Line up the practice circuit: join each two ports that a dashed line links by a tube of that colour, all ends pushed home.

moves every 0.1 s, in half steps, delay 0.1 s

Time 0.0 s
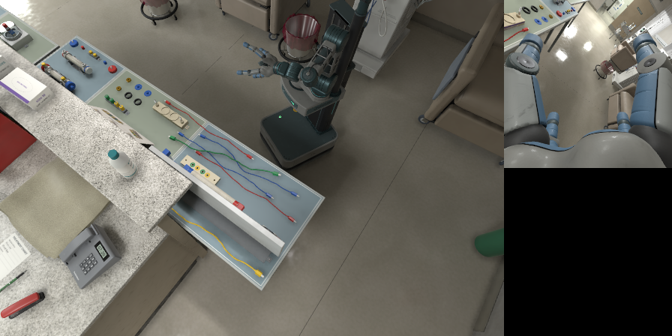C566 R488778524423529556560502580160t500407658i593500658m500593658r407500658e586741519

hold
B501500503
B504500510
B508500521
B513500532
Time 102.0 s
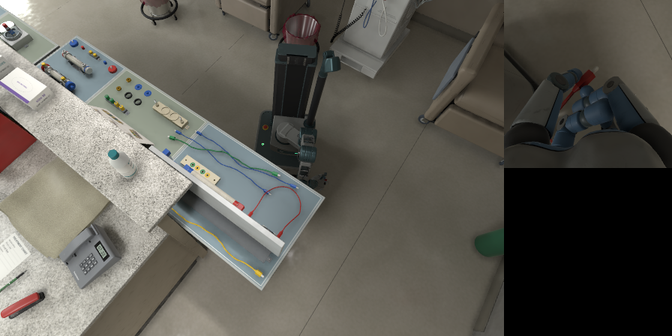C566 R612990444556573538499547412004t500474666i483500625m500497645r523500595e568880443

R500454500e500456503
R500460500e500460500
R500460500e500460500
R500458500e500458500
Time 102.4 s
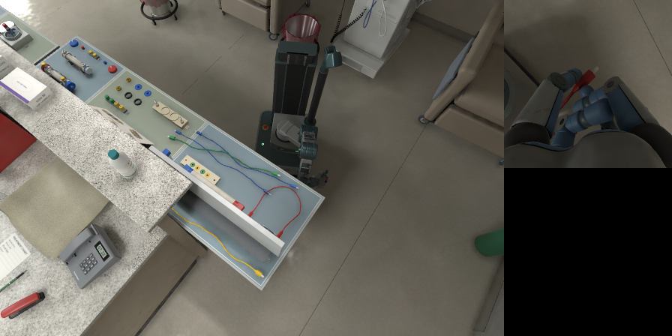C566 R612981444556573538499547412004t500474666i483500625m500497645r523500595e568871444

R500460500e500458500
R500458500e500460497
R500456500e500456500
R500458500e500458500
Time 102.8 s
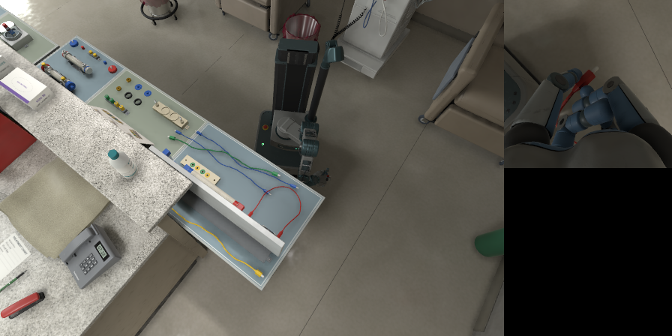C566 R612972444556573538499547412004t500474666i483500625m500497645r523500595e568862444

R500460500e500460500
R500460500e500460500
R500460500e500460500
R500460500e500460500
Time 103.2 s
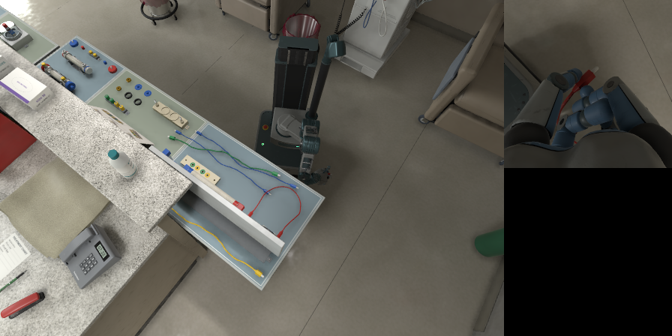C566 R612964444556573538499547412004t500474666i483500625m500497645r523500595e568853444

R500460500e499460499
R500464500e500464500
R500464500e500464500
R500462500e500462500
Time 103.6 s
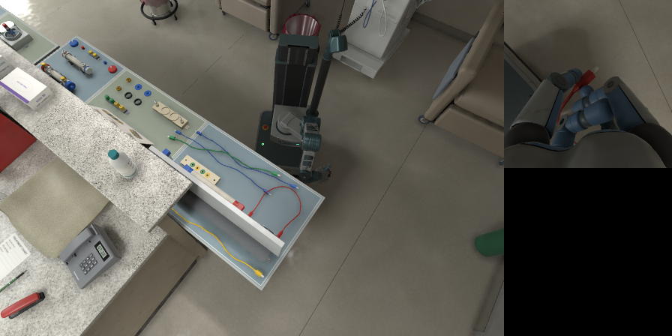C566 R612956444556573538499547412004t500474666i483500625m500497645r523500595e568845444

R499462501e500462500
R500456500e500458500
R500460500e500460500
R500462500e500462500
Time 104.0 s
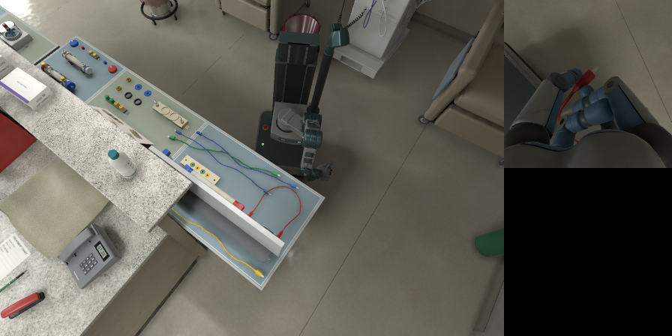C566 R612947444556573538499547412004t500474666i483500625m500497645r523500595e568837444

R500462500e500462500
R500462500e500462500
R500464500e500464500
R500466500e500466500
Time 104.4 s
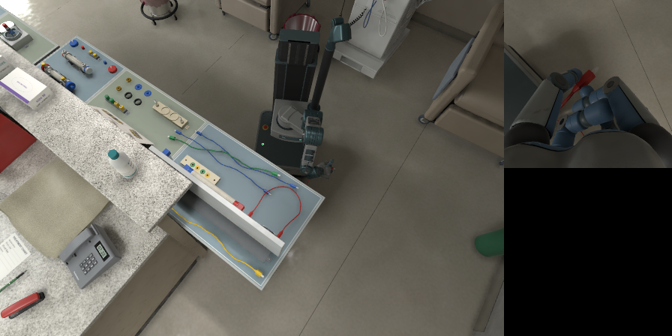C566 R612940444556573538499547412004t500474666i483500625m500497645r523500595e568829444

R500466500e500466500
R500466500e500466500
R500466500e500466500
R500468500e500468497
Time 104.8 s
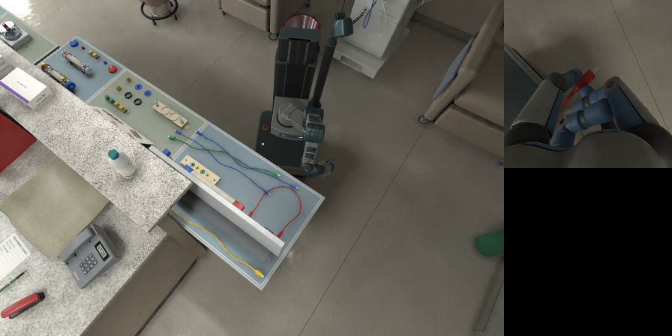C566 R612933444556573538499547412004t500474666i483500625m500497645r523500595e568822444

R500474500e500472494
R500482500e500480494
R499492501
hold
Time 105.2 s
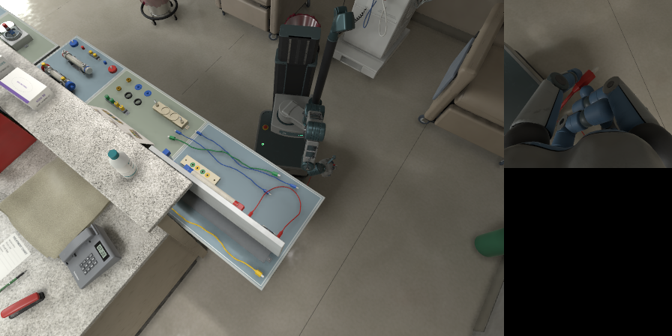C566 R612928444557573538499547412004t500474666i483500625m500497645r523500595e568816443

hold
hold
hold
hold
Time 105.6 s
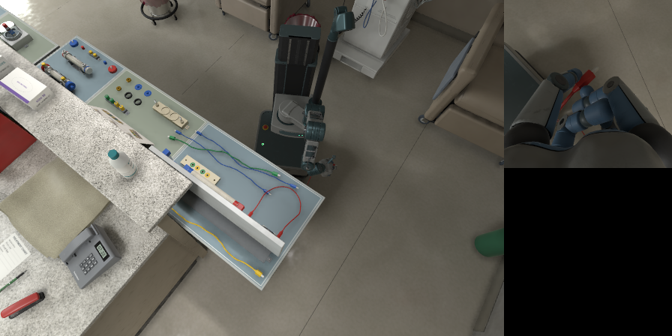C566 R612928444557573538499547412004t500474666i483500625m500497645r523500595e568816443

R500494500
R500488500e500488500
R500478500e500478497
R500470500e500470497
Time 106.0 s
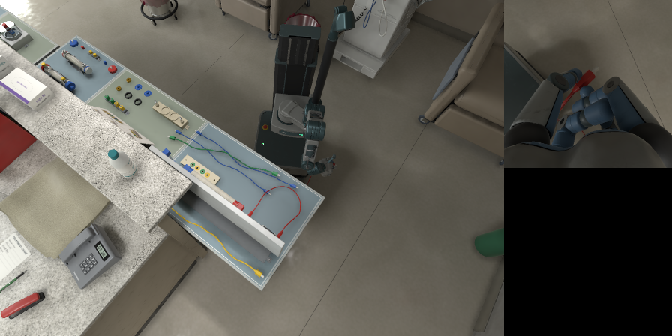C566 R612926444556573538499547412004t500474666i483500625m500497645r523500595e568815443

R500462500e500462500
R500454500e501456504
R500446500e501448507
R500448500e501450504
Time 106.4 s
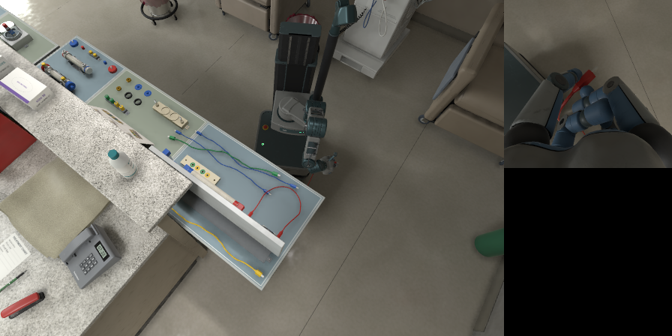C566 R612918444556573538499547412004t500474666i483500625m500497645r523500595e568807443

R500452500e500454500
R500456500e500456500
R500456500e499456499
R500458500e500458500
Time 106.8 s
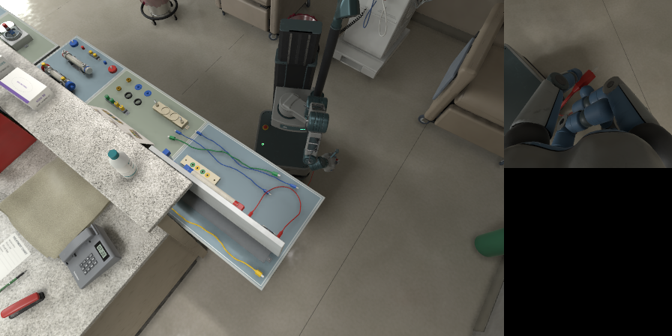C566 R612908444556573538499547412004t500474666i483500625m500497645r523500595e568797444

R499458499e500458500
R500454500e500456500
R500460500e500458500
R500458500e500460500
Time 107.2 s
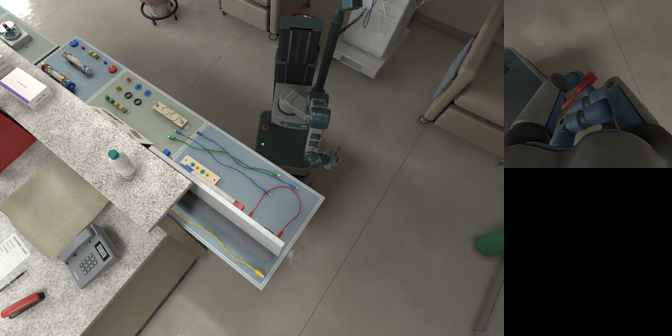C566 R612899444556573538499547412005t500480664i483500625m500504651r523500595e568788444

R500462500e500462500
R500462500e500462500
R500464500e500464500
R500462500e500464500
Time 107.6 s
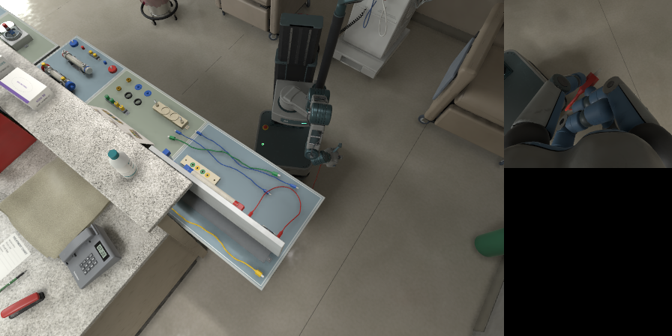C566 R612891444556573538499547412004t500483663i483500625m500506652r523500595e568780444

R500464500e500466500
R500468500e500468500
R500470500e500470500
R500470500e501470501
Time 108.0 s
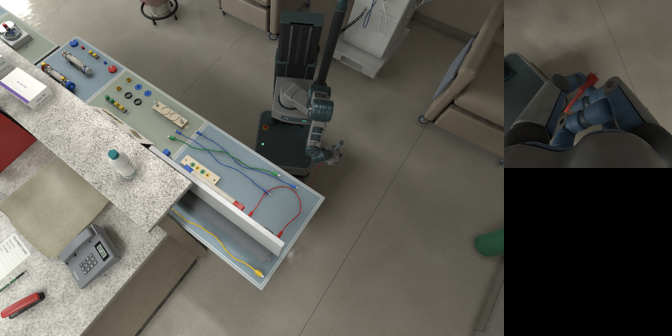C566 R612884444556573538499547412004t500483663i483500625m500506653r523500595e568773444

R499466501e500466500
R499462501e499460499
R499458499e500458500
R500456500e500456500
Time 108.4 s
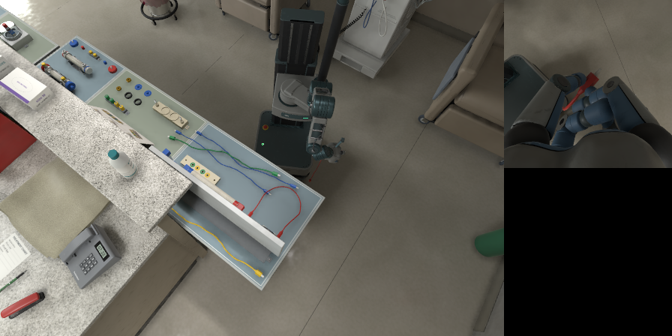C566 R612877444557573538499547412004t500483663i483500625m500506653r523500595e568766444

R501458501e500458500
R500466500e500466500
R499468499e500470500
R500466500e500466500
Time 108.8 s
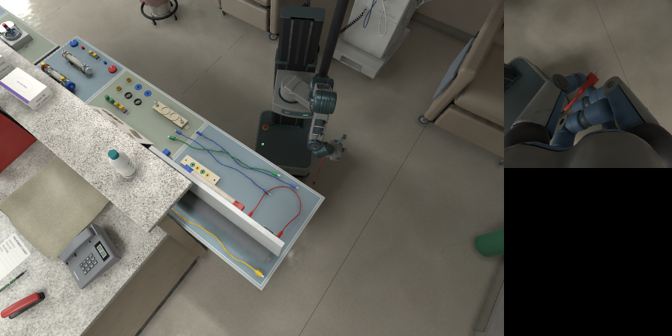C566 R612869444556573538499547412004t500483663i483500625m500506653r523500595e568758444

R500466500e500466497
R500466500e501466499
R500468500e500466494
R500476500e500472494
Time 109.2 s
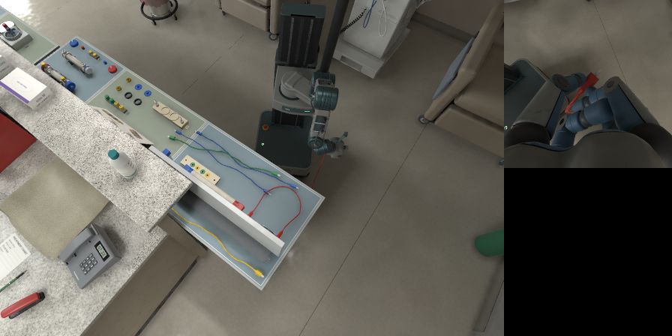C566 R612862444557573538499547412004t500483663i483500625m500506653r523500595e568751444

R499486499e499484496
hold
hold
hold
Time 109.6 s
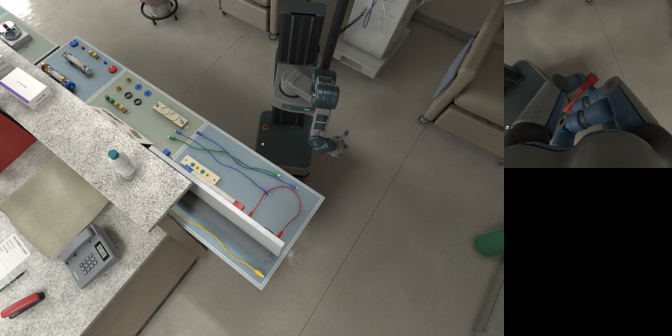C566 R612859444556573538499547412004t500483663i483500625m500506653r523500595e568747443

hold
hold
hold
hold
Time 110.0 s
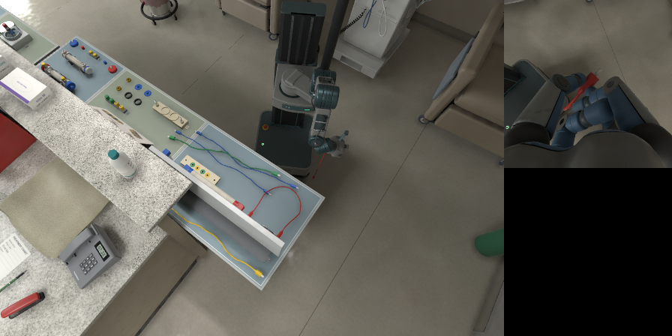C566 R612859444557573538499547412004t500483663i483500625m500506653r523500595e568747443

hold
hold
hold
hold
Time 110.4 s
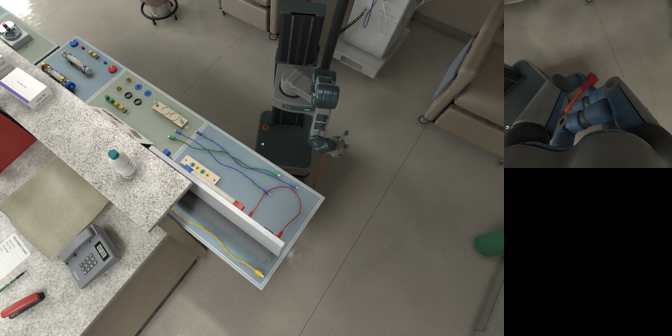C566 R612859444557573538499547412004t500483663i483500625m500506653r523500595e568747443

hold
hold
hold
hold
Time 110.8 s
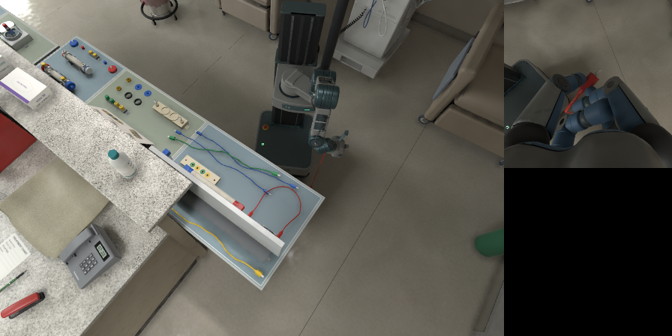C566 R612859444556573538499547412004t500483663i483500625m500506653r523500595e568747443

hold
hold
hold
hold
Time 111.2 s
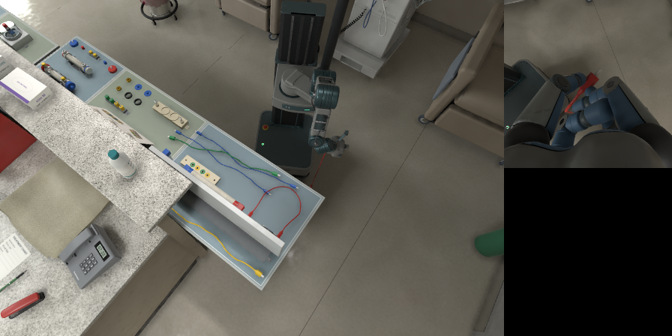C566 R612859444556573538499547412004t500483663i483500625m500506653r523500595e568747443

hold
hold
hold
hold
